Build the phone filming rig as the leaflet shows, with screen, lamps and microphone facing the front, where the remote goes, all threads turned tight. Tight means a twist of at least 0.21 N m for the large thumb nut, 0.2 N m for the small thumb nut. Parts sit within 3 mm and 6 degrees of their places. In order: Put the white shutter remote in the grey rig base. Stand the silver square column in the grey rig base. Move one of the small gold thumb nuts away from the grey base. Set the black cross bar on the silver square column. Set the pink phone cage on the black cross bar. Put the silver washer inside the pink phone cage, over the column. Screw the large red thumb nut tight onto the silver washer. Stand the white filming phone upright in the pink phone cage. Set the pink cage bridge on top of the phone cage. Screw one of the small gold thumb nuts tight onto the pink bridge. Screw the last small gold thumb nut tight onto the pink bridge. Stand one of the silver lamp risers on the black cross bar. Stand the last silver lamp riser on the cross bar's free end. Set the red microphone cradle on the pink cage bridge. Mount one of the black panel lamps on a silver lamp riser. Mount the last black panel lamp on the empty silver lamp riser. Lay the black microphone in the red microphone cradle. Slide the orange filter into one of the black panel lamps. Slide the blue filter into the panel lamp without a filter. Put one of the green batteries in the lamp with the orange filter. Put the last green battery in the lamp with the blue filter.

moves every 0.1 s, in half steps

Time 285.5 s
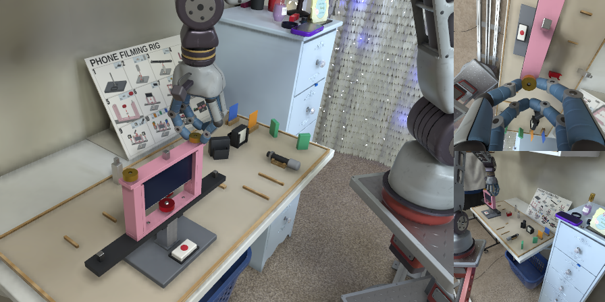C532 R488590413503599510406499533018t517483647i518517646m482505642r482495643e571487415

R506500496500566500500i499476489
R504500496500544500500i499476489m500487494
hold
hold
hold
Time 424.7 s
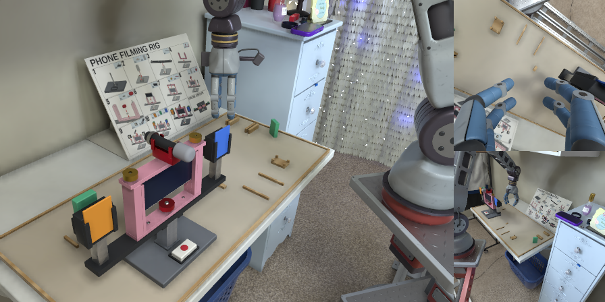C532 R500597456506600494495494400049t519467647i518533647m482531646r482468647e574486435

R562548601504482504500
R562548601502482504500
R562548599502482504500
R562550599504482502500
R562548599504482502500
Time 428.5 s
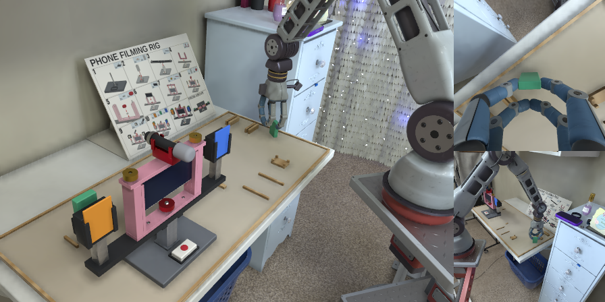C532 R541637521500600501534501406030t519478646i518524646m482506640r482495640e576501474

Rt500512496i500480493m500500501r500500501
Rt500511496i500482494m500502501r500498501
Rt500510497i500483495m500502501r500498501
Rt500509497i500485495m500503501r500497501
R500498500i500486496m500503501r500497501
R500494500
R498484496t500510497i500485495m500501500r500499500
R495472492500502500500i500484495m500499500r500501500
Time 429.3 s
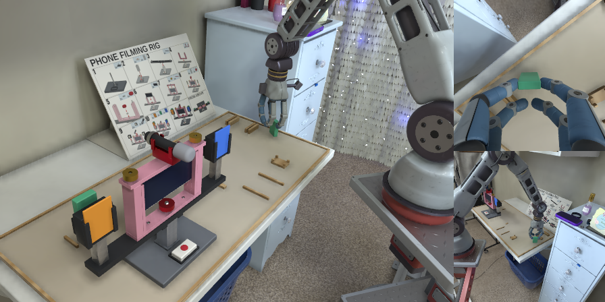C532 R541636521500600500534501406031t519477646i518524647m482511643r482490642e577500473

R488460479500506500500t500511496m500498499r500502499
R479450464500512500500i500483494
R468442443500516500500
R459438429500522500500
R453438414500526500500
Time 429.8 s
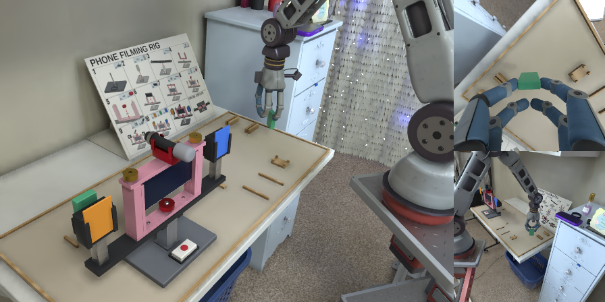C532 R536625512499600501526501403031t519477646i518523646m482509642r482492642e579492461

R447438406498530500500t500512496m500499500r500501500
R444440401498532500500
R444442401498532500500i500483494m500499500r500501500
R444442401500532500500
R444442401500530500500
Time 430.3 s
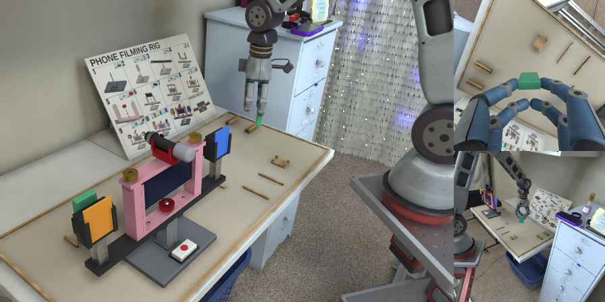C532 R521608486500600501496501400031t519477646i518523646m482508642r482492642e581485444

R444440401498530500500
R444442401498532500500
R444442401498532502500i500484495m500501500r500499500
R444442399498532502500
R444442401498530500500
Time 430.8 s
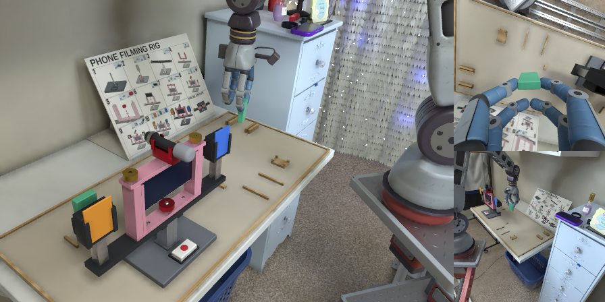C532 R507593461499600501469501405031t519477646i518523646m482508642r482492642e583482432

R444444401498532500500
R445454403498530500500
R447466408500530502500
R452484418500526500500
R463500433498520500500i500483495m500499500r500501500
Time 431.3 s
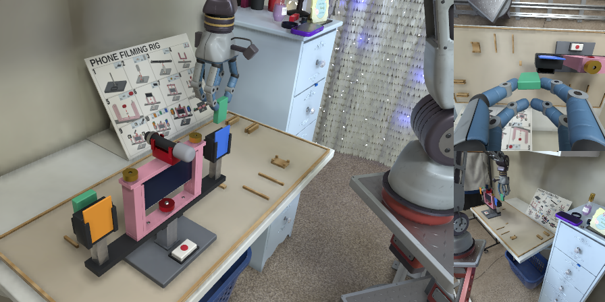C532 R494583439499600501448501415031t519477646i518523646m482509642r482492642e579483425

R474518454498514500500
R484524473498508502500
R493524487500504502500
R498518496
R500512498
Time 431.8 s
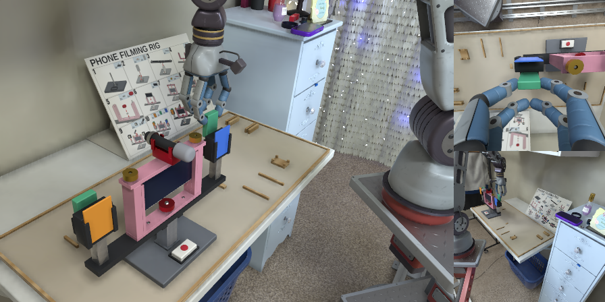C532 R489588430499600501440500420031t519477646i518524646m482508642r482492642e575485423

hold
hold
Rt500511496i500484495m500501500r500499500
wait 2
R500502502
R500504500500502498500t500512496i500483494m500499499r500501499
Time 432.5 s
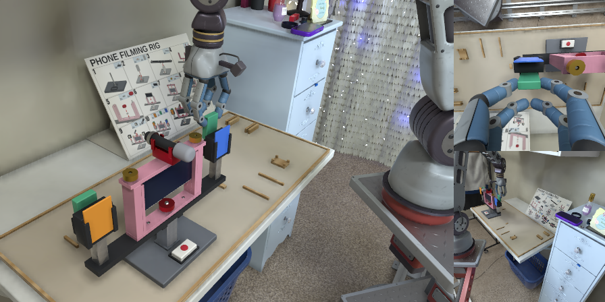C532 R489589430499600501440500420031t519477646i518524646m482509642r482492642e575485423

R500506500
R500506498
Rt500513496i500481494m500498500r500502500
hold
hold
Ri500482494m500499500r500501500
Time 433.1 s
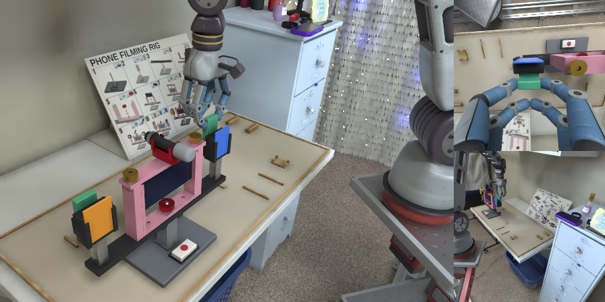C532 R489590430500600501440500420031t519477646i518523646m482507641r482493641e574485423

R502500500t500512496i500483494m500499500r500499500
R502502498502500500500i500483495m500501500
R504504498t500511496i500484495
R502506498
R502508500
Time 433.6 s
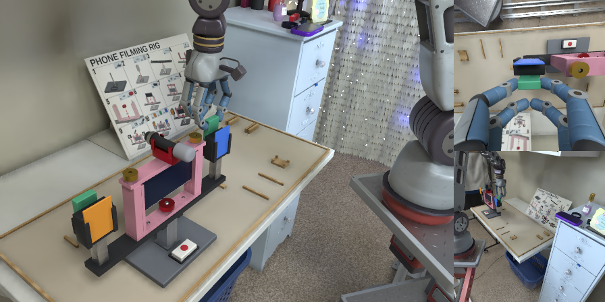C532 R490591429500600502439501420031t519477646i518524646m482508642r482492641e574485423

R500508500
Rt500512496i500483494m500499500r500501500
R500502500
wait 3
R500502500
R500506500
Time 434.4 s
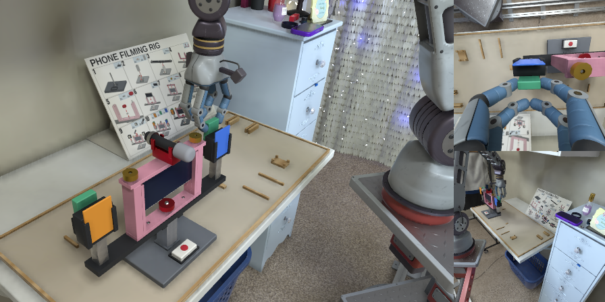C532 R490592429500600502440501420031t519477646i518524646m482508642r482493641e574485423

R500510500
R500512500
R500512500498500500500
R500510500
hold
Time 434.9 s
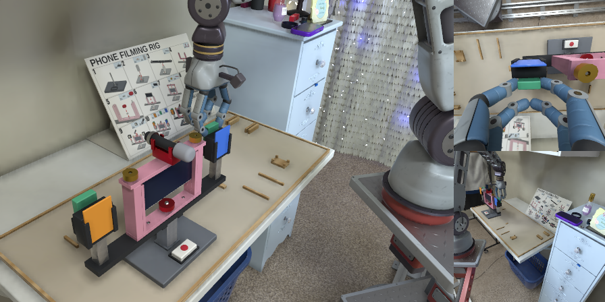C532 R490594429500600501440501420031t519477646i518524646m482508642r482493641e572486423

hold
Rt500509497i500488496m500501500r500499500
Rt500503499i500496499m500501500r500499500
Rt500499500i500500501
Ri500501500
Rt500499500m500501500r500499500
Rt500499500m500502500r500498500
Rt500497500i500502500m500503501r500497501
Rt500493500i500507500m500511502r500489502
Rt500491500i500509500m500518504r500482504
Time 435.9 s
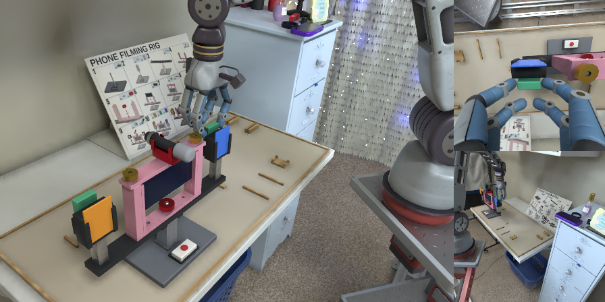C532 R490595429500600501440500420040t519472646i518528647m482513643r482488642e572486423

Rt500494500i500506500m500517503r500483503
Ri500503500m500512502r500488502
Rt500501500i500501500r500493501
Ri500499500m500503501r500496501
Rt500502500m500502501
hold
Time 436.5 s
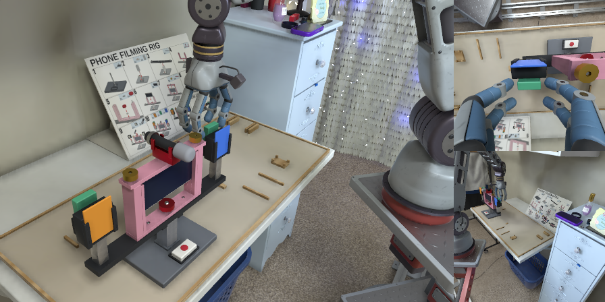C532 R490595429500600501440500420049t519468646i518532647m482532647r482469646e572486423

Ri500499500
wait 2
R500496500
R500488502
R502476504
R508466507
R519458516
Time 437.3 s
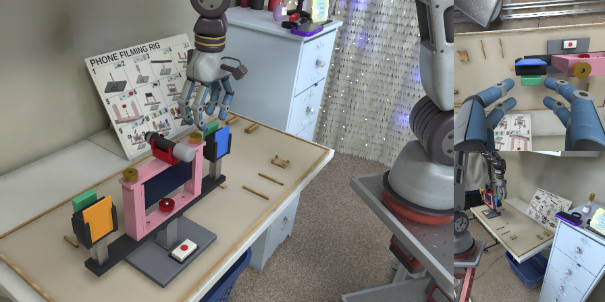C532 R491590430499600501440500420048t519468646i518532647m482532647r482469646e575485423

R534454527
R551456540
R560462549
R562472549498500498500
R555482544
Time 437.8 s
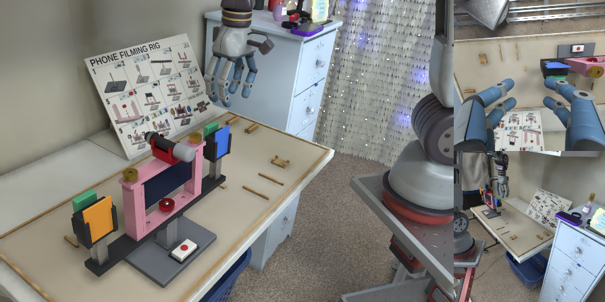C532 R503581440499600500440500420048t519468646i518532647m482532647r482469646e588480425

R540490533
R528494522
R513496511
hold
hold
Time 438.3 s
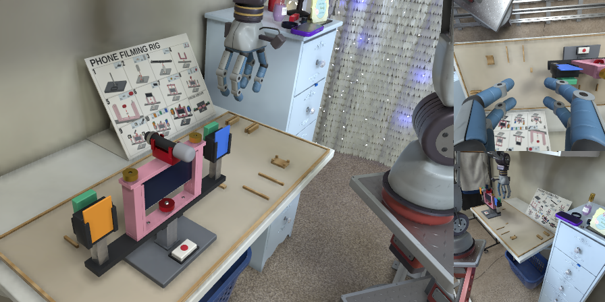C532 R509579445500600500440500420048t519468646i518532647m482532647r482469646e593479425

hold
hold
hold
hold
hold
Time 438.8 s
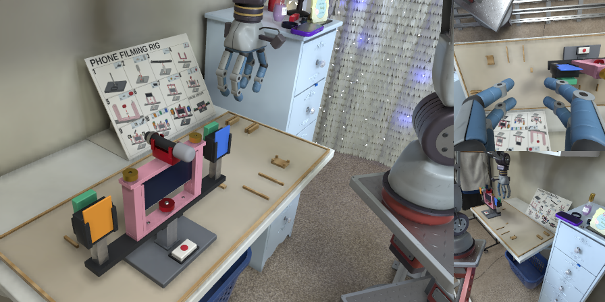C532 R509579445500600500440500420048t519468646i518532647m482532647r482469646e593479425

done
